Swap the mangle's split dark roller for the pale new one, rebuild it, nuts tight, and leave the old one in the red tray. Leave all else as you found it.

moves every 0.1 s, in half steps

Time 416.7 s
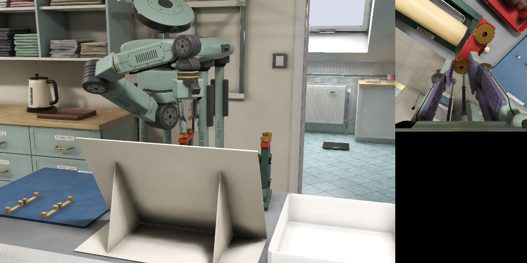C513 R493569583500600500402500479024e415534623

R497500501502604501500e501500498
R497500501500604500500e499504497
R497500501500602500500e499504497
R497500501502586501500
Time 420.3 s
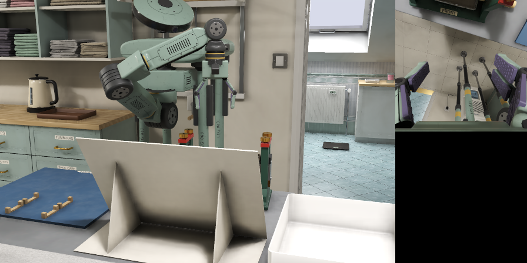C513 R514557609500600500400500504100e434537611

hold
hold
hold
hold
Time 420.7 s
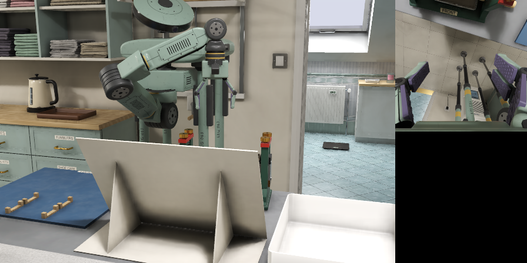C513 R514557609500600500400500504100e434537611

done
